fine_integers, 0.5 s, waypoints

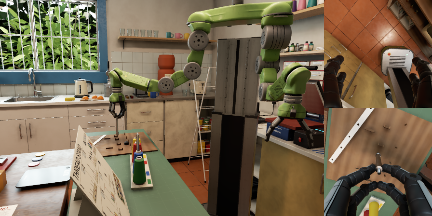R 281 -636 183, 0 1 -100, -91 40 0, 9, tips 18 -10 147, 18 14 147, -18 4 144, -18 -7 144. L 358 286 208, 0 0 -100, 0 -100 0, 126, tips 18 74 147, 18 -74 147, -18 -74 147, -18 74 147. Base. Camera 1312 240 484, -86 -47 -18, -48 88 1
28144,-63568,18334,-17129,26305,86,869,1809,-1024,14730,1842,1444,14707,-1842,448,14390,-1842,-746,14422,35814,28626,20762,-31390,10,18,12610,1843,7400,14657,1842,-7409,14653,-1842,-7409,14653,-1842,7408,14653,0,0,0

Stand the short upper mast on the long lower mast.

28127,-63290,18531,-17140,26325,48,0,1809,-481,14534,1842,676,14430,-1842,598,14425,-1842,-892,14453,35801,28921,20682,-31422,9,23,12610,1843,7402,14656,1842,-7410,14652,-1842,-7410,14652,-1842,7410,14652,-1625,-4300,1
